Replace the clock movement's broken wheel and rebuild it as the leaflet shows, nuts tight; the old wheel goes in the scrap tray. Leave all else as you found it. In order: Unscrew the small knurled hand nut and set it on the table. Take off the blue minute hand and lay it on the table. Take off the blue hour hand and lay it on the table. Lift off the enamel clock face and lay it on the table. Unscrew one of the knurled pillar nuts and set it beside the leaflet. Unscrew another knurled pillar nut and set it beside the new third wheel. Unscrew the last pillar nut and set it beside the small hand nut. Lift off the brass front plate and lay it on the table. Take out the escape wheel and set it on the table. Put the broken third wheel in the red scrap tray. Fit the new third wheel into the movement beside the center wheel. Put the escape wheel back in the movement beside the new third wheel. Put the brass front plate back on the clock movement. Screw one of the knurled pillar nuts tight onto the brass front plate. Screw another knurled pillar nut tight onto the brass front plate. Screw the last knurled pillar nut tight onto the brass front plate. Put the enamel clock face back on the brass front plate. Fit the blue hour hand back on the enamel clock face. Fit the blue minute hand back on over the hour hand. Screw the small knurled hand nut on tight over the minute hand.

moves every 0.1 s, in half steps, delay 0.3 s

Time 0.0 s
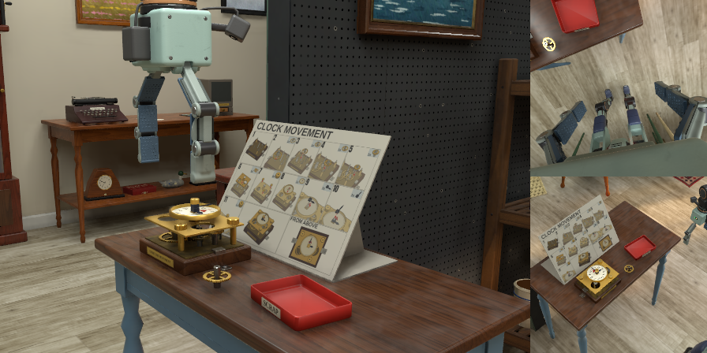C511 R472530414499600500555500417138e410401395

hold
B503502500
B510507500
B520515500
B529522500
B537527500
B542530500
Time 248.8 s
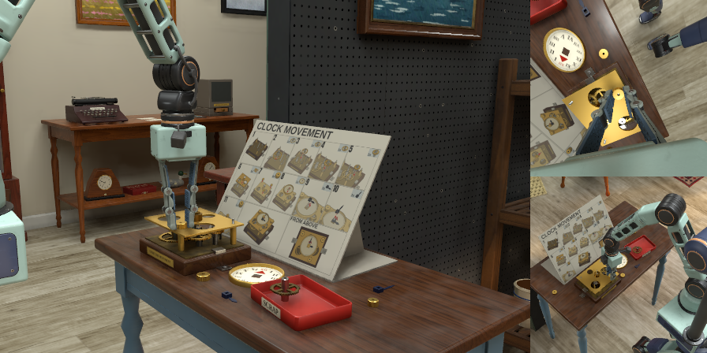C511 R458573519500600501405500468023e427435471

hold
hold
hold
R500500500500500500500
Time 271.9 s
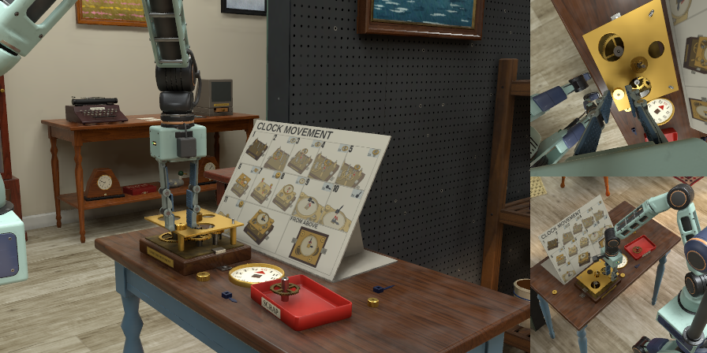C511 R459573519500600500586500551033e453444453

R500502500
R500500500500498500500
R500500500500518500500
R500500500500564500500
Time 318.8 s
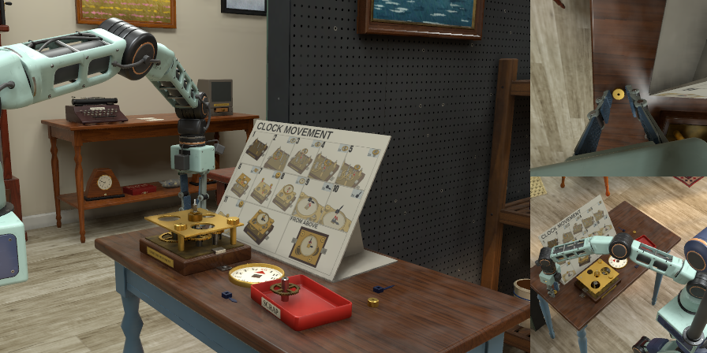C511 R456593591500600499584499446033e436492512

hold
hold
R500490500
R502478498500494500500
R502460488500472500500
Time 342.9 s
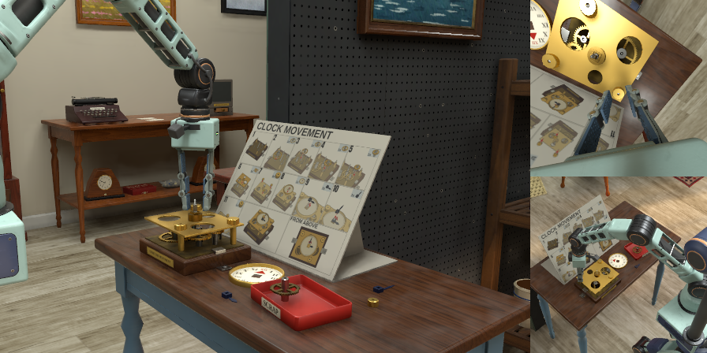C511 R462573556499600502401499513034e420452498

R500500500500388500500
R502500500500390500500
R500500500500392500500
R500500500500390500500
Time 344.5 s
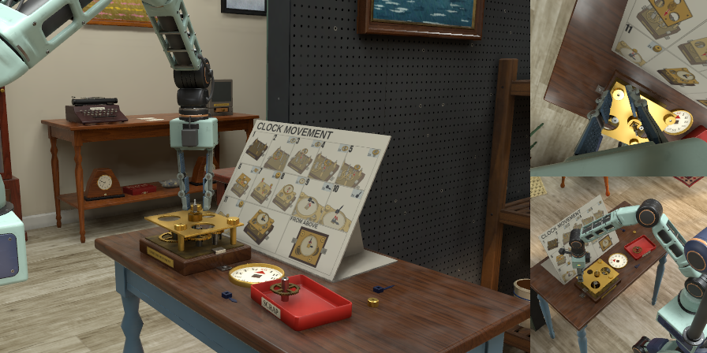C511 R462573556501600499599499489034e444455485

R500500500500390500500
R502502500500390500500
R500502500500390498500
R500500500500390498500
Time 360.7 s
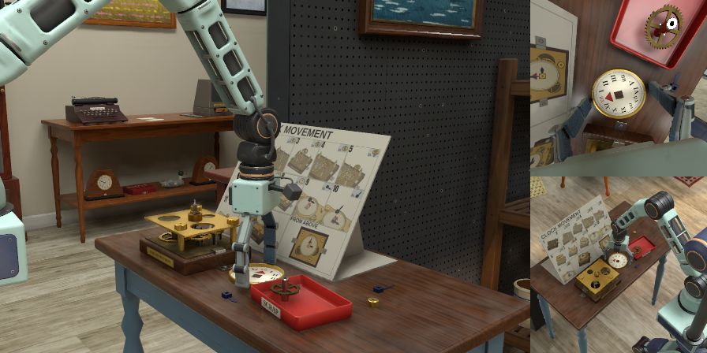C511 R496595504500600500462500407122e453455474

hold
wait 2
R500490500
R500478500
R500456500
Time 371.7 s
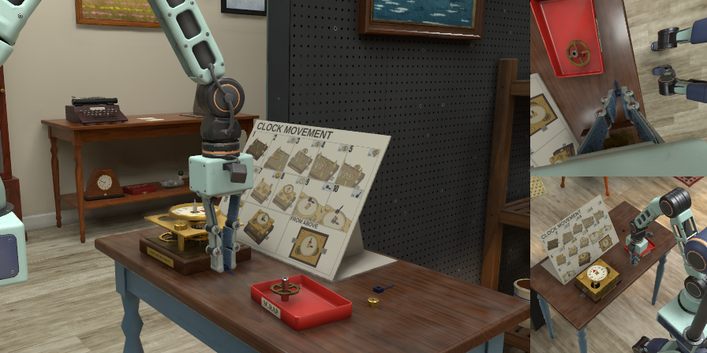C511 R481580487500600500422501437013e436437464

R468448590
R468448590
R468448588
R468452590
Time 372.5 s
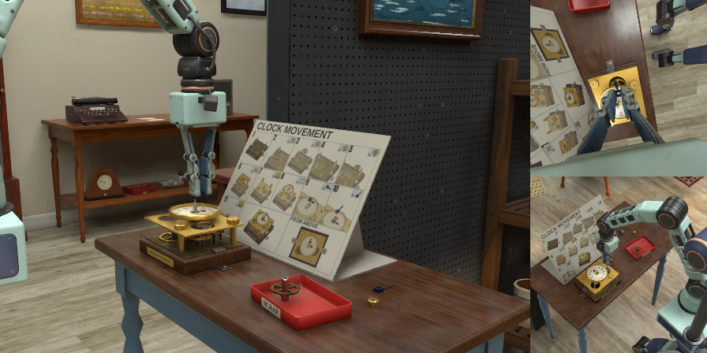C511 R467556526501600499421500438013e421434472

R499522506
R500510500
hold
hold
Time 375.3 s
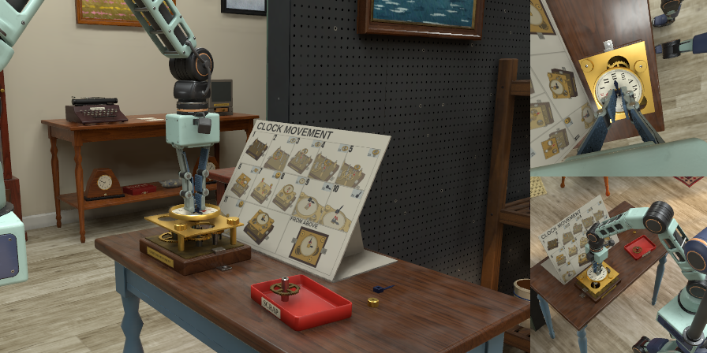C511 R464569536500600500421500438013e424441482

hold
hold
hold
R500500500500500500511
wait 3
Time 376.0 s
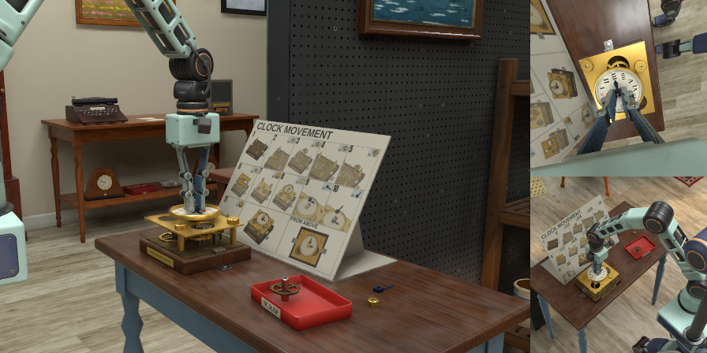C511 R464569536500600500421500438013e424441482

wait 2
R500492500
R500480500
R502458500
R508442497500496500500
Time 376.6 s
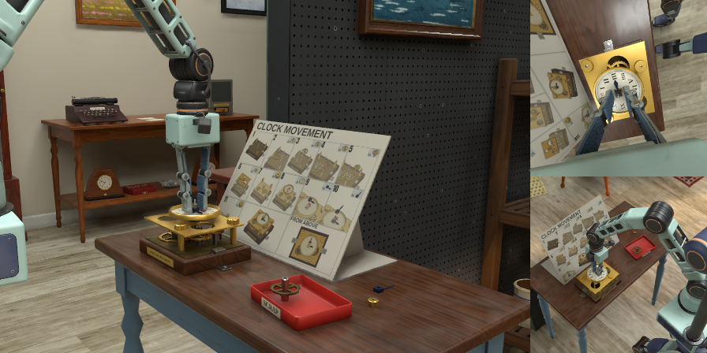C511 R464569536500600500421500438024e424441482

R530444483500484500500
R556458469498472500500
R576482457498462500500
R585508452500456500500
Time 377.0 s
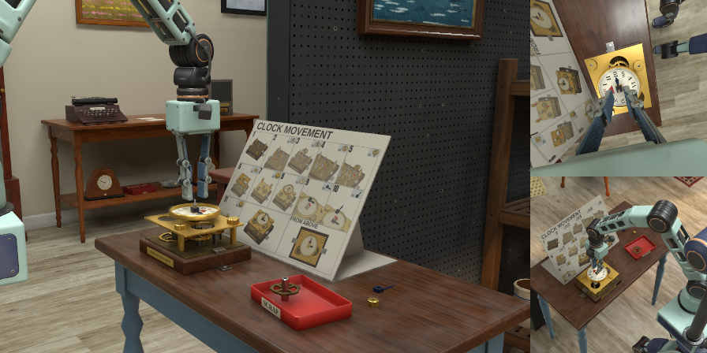C511 R464560536500600500422500437024e422438479

R591518451500454500500
R591518451500452498500
R591518451500452498500
R591518449500454498500
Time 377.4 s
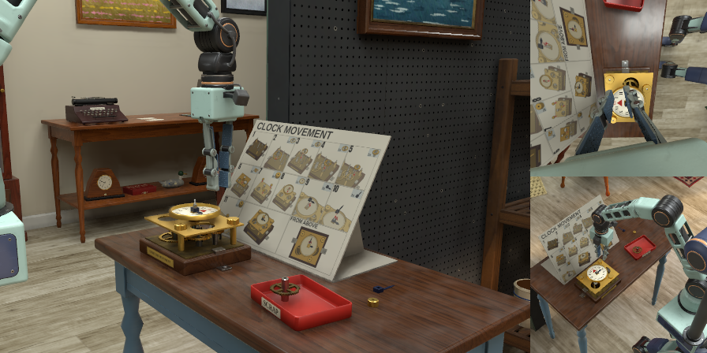C511 R480555527500600500442500418024e429437474

R591518449500454500500
R591518449500452500500
R589518451500454498500
R589518451500454498500
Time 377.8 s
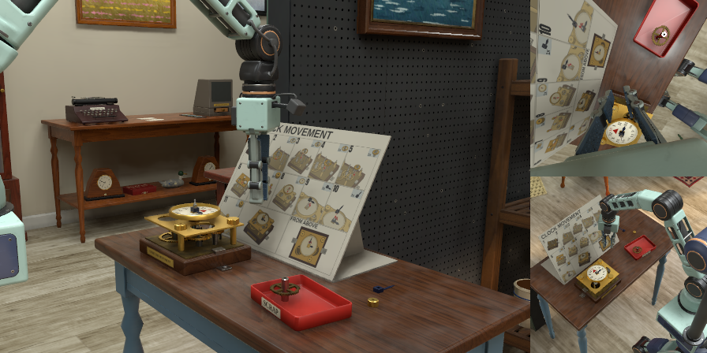C511 R500559516500600500475500403024e441442470

R591518451500452498500
R591518451500452498500
R591518449500454498500
R587520451502454498500
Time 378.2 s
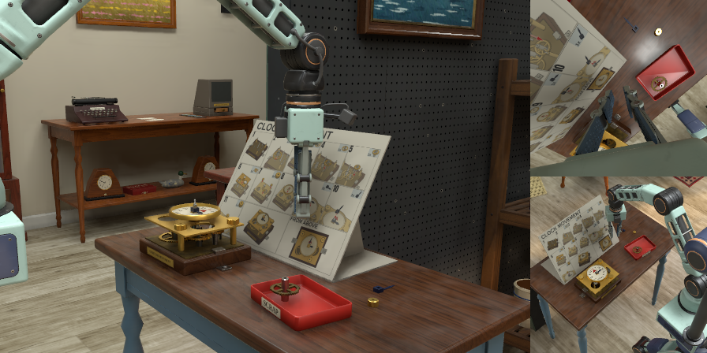C511 R517563506500600500506500400024e454451465

R580528455502458498500
R569540460500464498500
R547556476500476498500
R523564490500488498500
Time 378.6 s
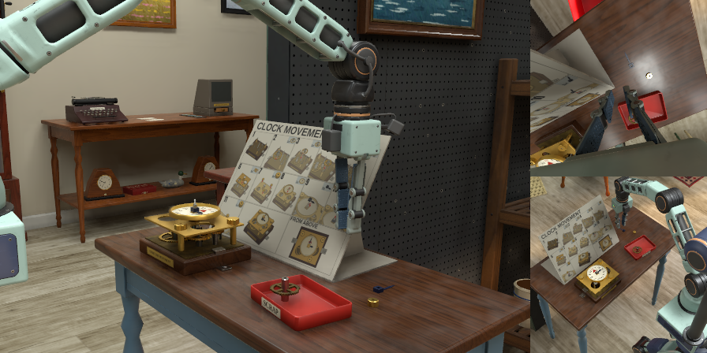C511 R540568494500600500546500411024e467463459

R508562497
R502554500
R500540500
R500522500
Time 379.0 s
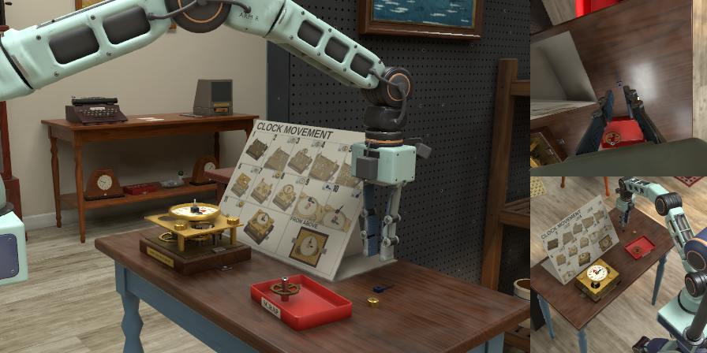C511 R550579488499600500562501422024e475476456

R500508500
hold
R500500500
hold
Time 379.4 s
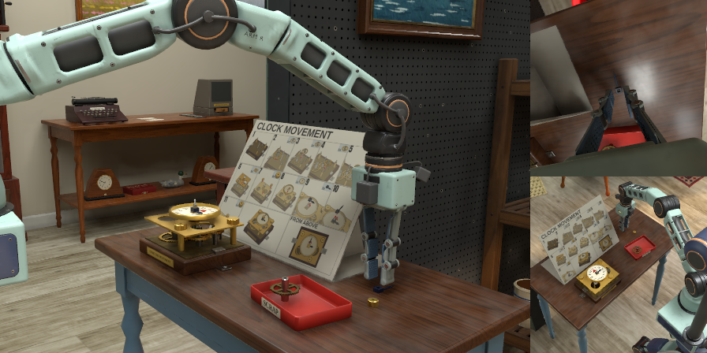C511 R551588487500600500562500422024e477481457

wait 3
R498510500
R498518500500502500500
R500522500
R500518500
R500512500
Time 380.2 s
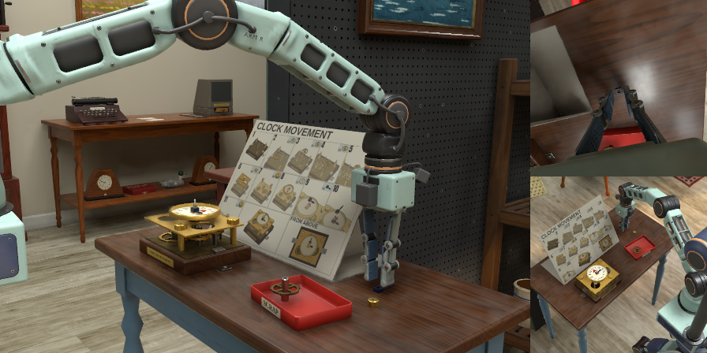C511 R551589487500600500562500422024e477481457

hold
hold
R500500500500500500485
hold
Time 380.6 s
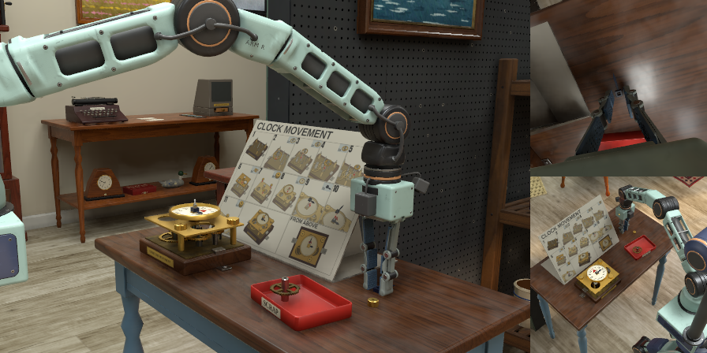C511 R551593488500600500561500421024e478483457

hold
hold
hold
R500500500500500500496
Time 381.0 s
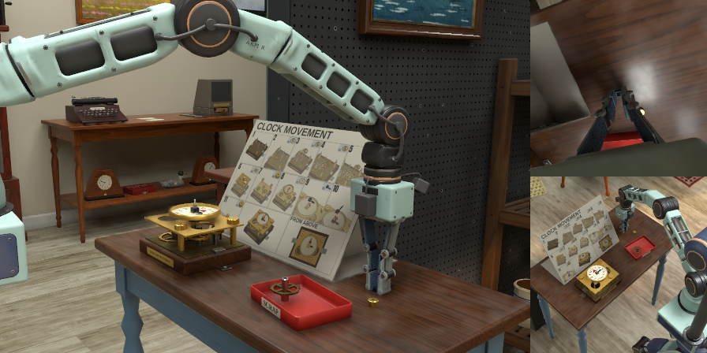C511 R551593488500600500561500421013e478483457

R500500500500500500504
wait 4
R500488500
R500474500
R500452500
R500434500
R500416500
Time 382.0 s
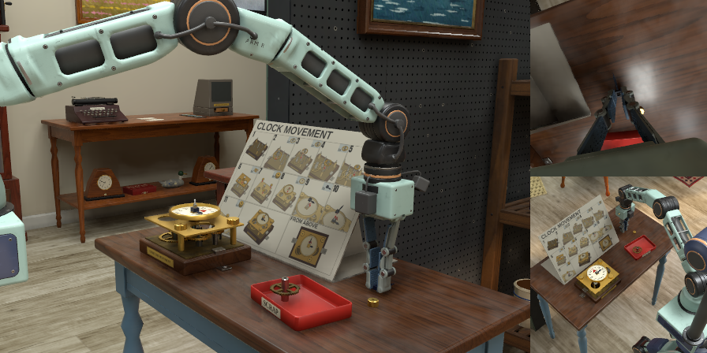C511 R551592488500600500561500421013e478483457

R498410500
R496408503
R487416506
R461432523
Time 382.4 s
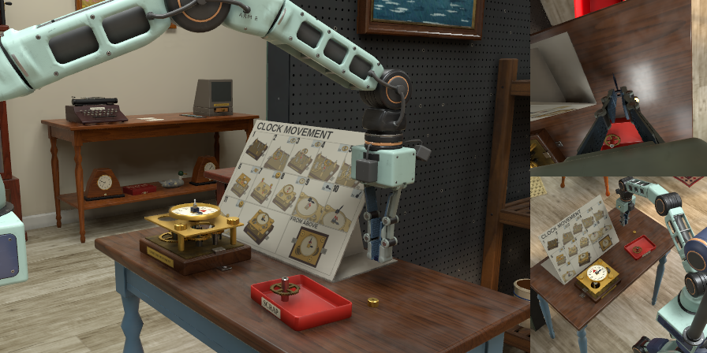C511 R551576488501600500561500421013e475475456

R431450538e458436501
R413470549
R407484552
R404492554
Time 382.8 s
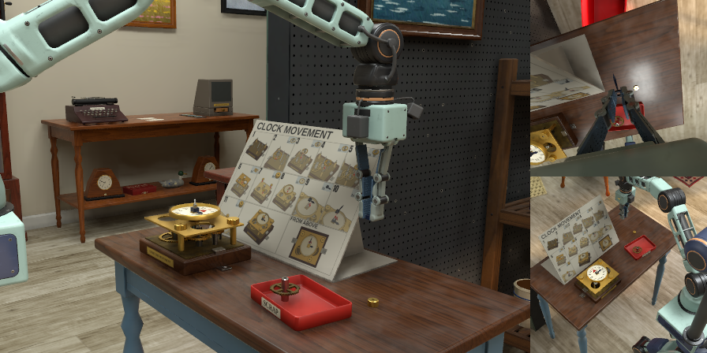C511 R547560490501600501561500421013e469464456

R402492555
R403490552
R403490552
R404492554
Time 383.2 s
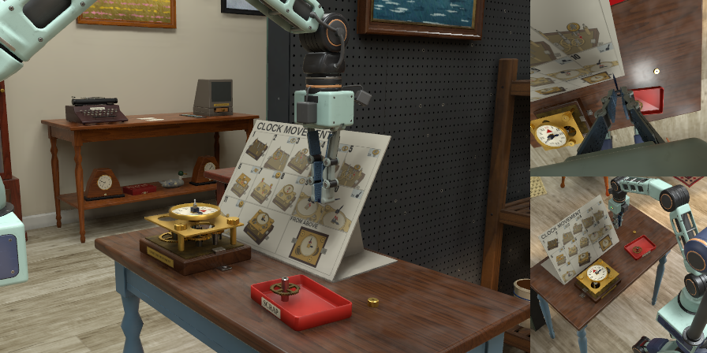C511 R523555502501600500561499421013e457450458

R404492554
R404490554
R404490554
R402490555
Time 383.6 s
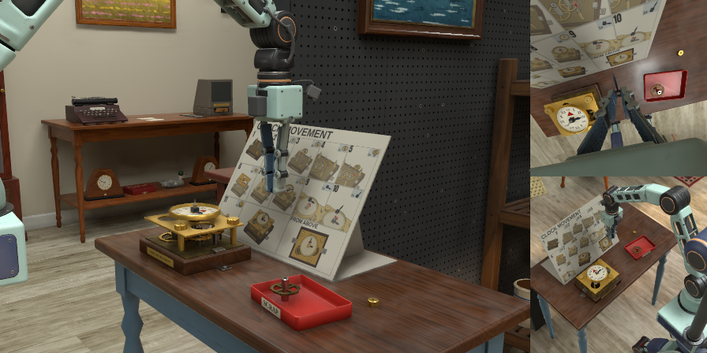C511 R502553514501600500561499421013e445442462

R404492554500500502500
R405498552
R414510546
R440530532
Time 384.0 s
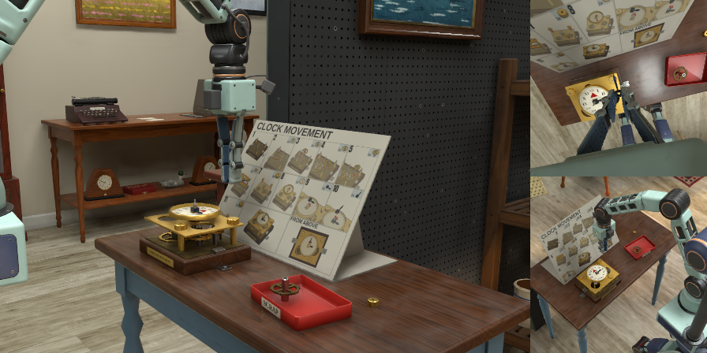C511 R481551526501600500561499421013e435437465

R467544520
R487540508
R496524503
R500510500
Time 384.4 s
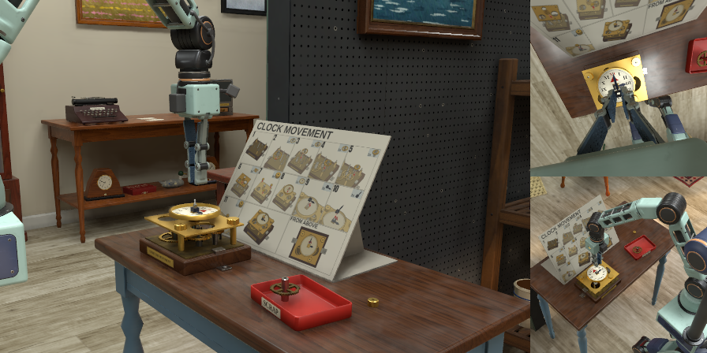C511 R465554534501600500561499421013e429436470

hold
hold
hold
hold
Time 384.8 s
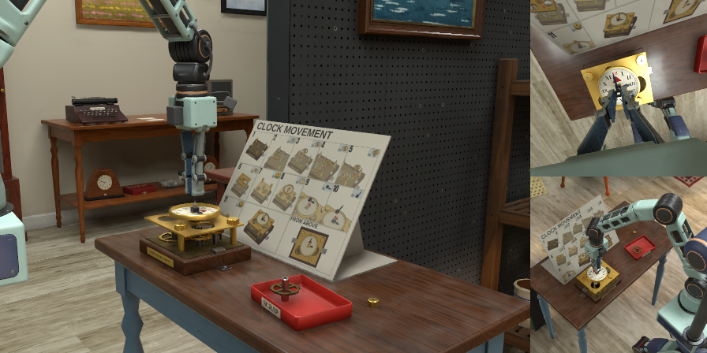C511 R464560536500600500561500421013e431438472

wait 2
R498502500
R498506500
R498508502500498500500
R500508502
R500508500
R500510500
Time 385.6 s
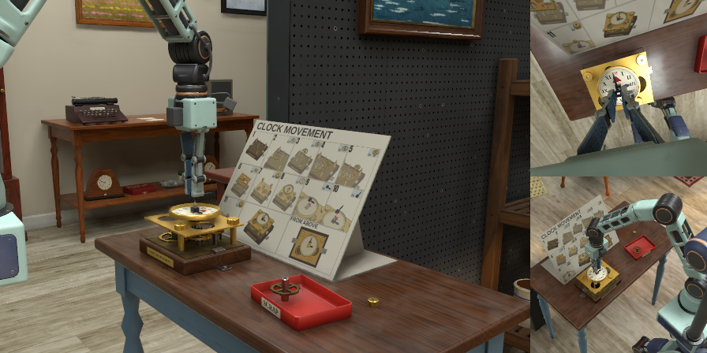C511 R464561536500600500561500421013e431438473

R500510500
R500510500
R500510500
R500510500
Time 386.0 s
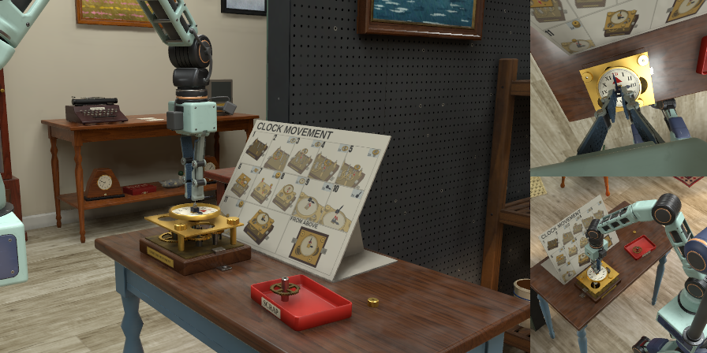C511 R464563536500600500562500422013e431439473

R500508500
R500508500
R500510500
R500510500
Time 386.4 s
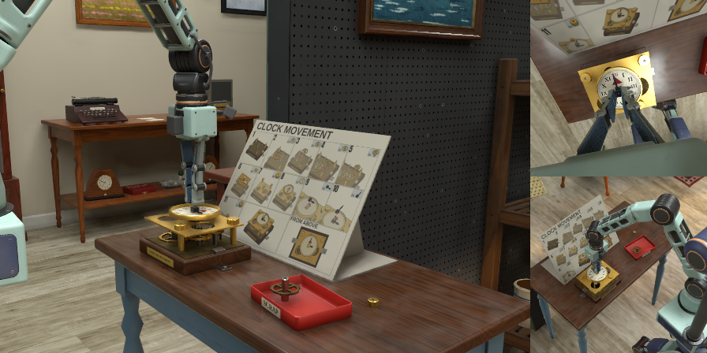C511 R463565536500600500562500422013e432440474

R500508500
hold
hold
R500500500
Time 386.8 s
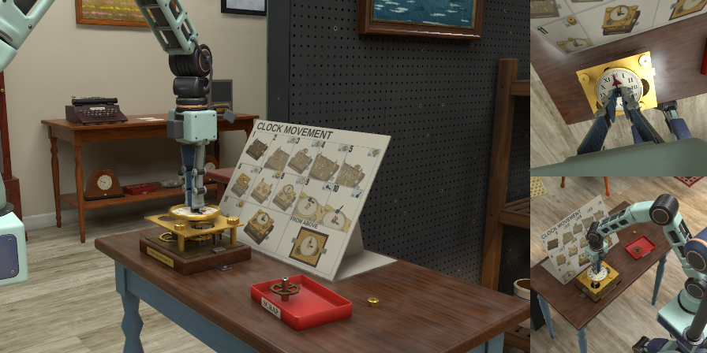C511 R464567536500600500562500422013e433441475

hold
hold
hold
R500500500500500500511
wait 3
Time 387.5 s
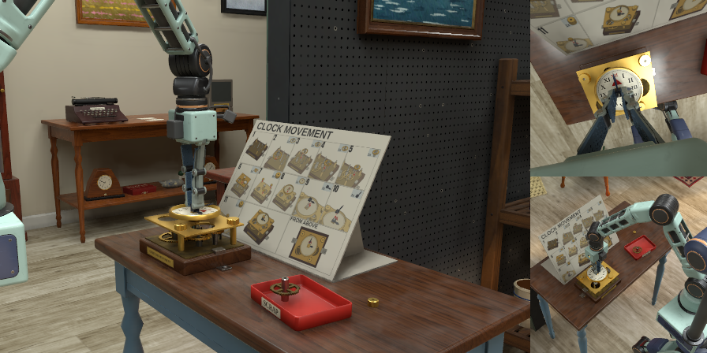C511 R464567536500600500562500422013e433441475

hold
hold
R500492500
R500480500
R505460495500498500500
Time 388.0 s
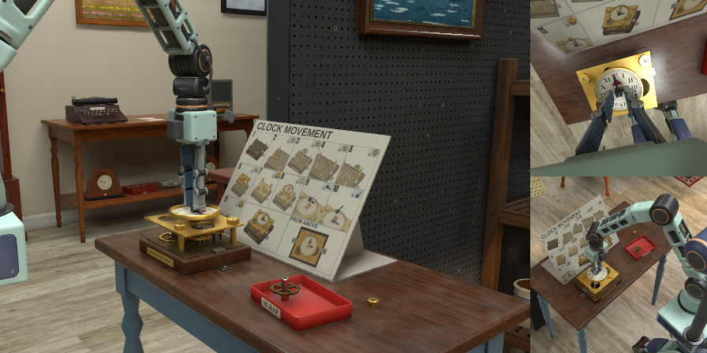C511 R463567536500600500562500422024e433441475

R516446489500492500500
R540460469500478500500
R565486449500464500500
R579508438500458500500
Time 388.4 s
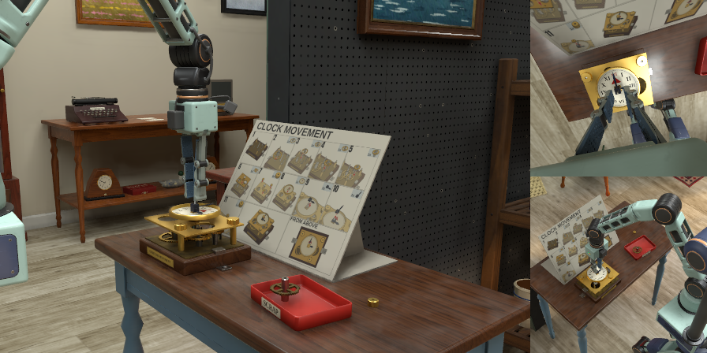C511 R464562535501600500562500422024e431439473

R581520438498458500503
R583526438498456500500
R583526436500456500500
R581524436500456498500
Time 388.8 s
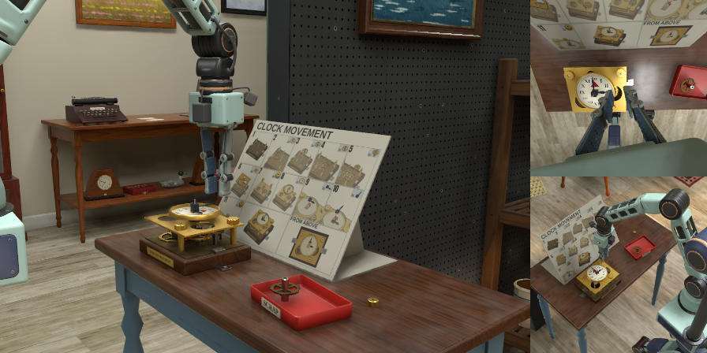C511 R476557526500600501579500439024e435437465

R581524436500456498500
R583526436500456498500
R583526436500456498500
R581524438500456498500
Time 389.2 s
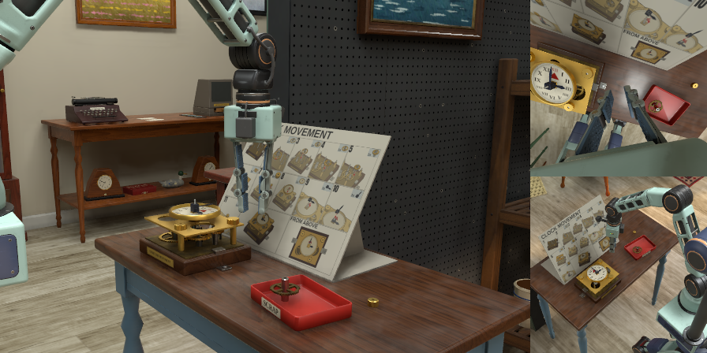C511 R494563512500600500595500468027e446441459

R579524438500456498500
R583524436500456498500
R583524436500456498503
R581524438500456498500
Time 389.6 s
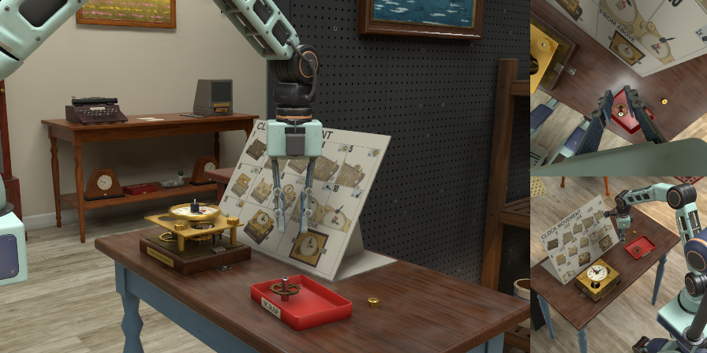C511 R515569496500600501600500506027e457448451

R579526438500458498500
R574532443500462498500
R563540451500466498500
R543548467500476498500
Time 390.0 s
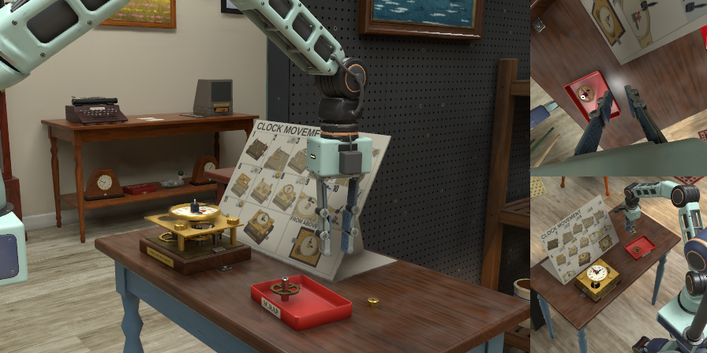C511 R533574482499600500592500539030e468459442

R521550482500488498500
R509538494
R504522499
R500510500
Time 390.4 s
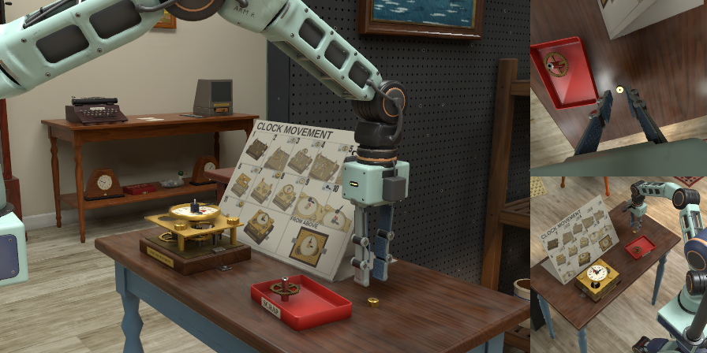C511 R545584473499600501581500558030e476471437

hold
hold
hold
hold
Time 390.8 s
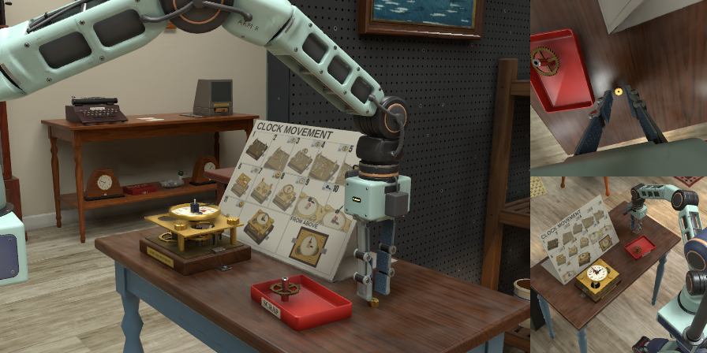C511 R545589472500600500581500559030e477475437

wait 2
R500504502
R500508502
R500516500
R500520500
R500518500
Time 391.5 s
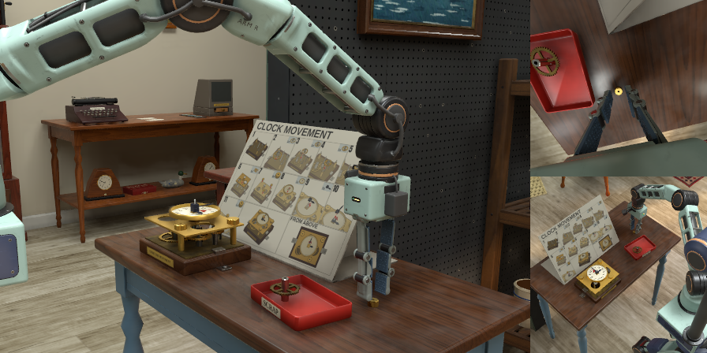C511 R545589472500600500581500559030e477475437

R500512500
hold
hold
R500500500500498500482
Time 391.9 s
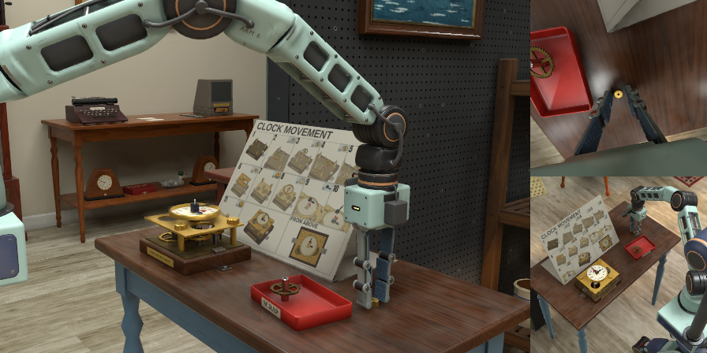C511 R545592472500600500581500559030e478477438

hold
hold
hold
hold
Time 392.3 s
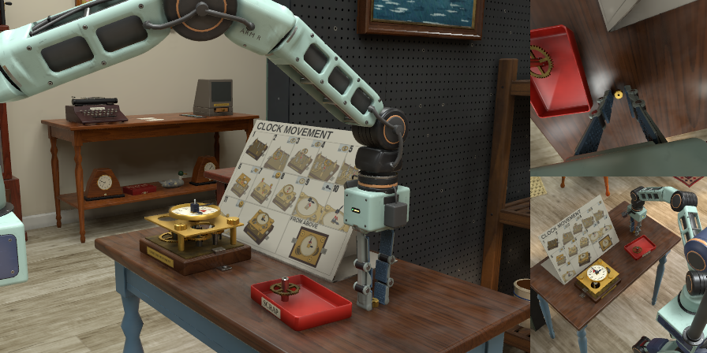C511 R545593472500600500580500559024e478477438

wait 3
R500490500
R498478502
R489460508500496500500
R476448516500488500500e483462493
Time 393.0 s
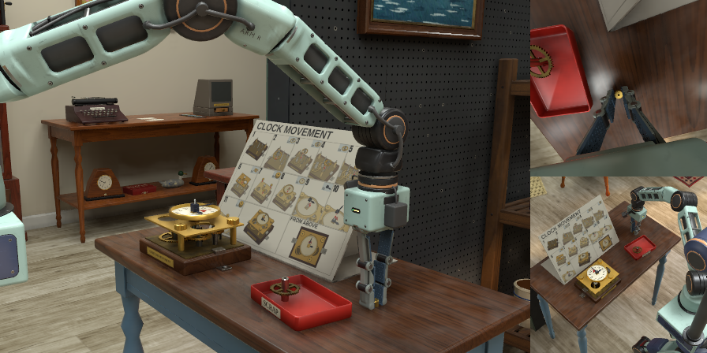C511 R545593472500600500580500559017e478477438

R457446533498478500500
R437454549498468502500
R427462559500462502500
R423466561500458502500
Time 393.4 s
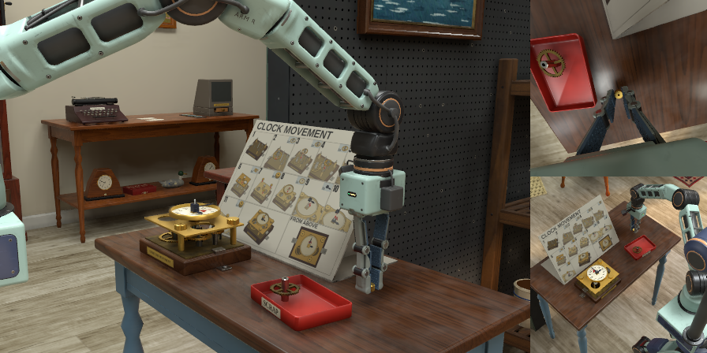C511 R543585474500600500578499563017e476471437

R421468562500458502500
R421468562500458502500
R421468562500458500500
R421468562500460500500
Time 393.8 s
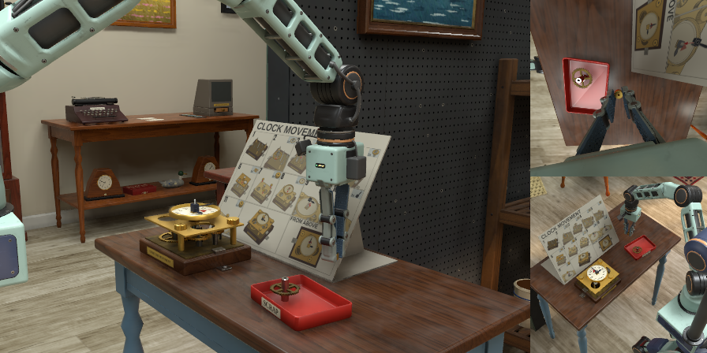C511 R528576486500600500557500582017e469460439

R419468562500460502500
R421468560498458502500
R421468562498458502500
R421468562500458502500
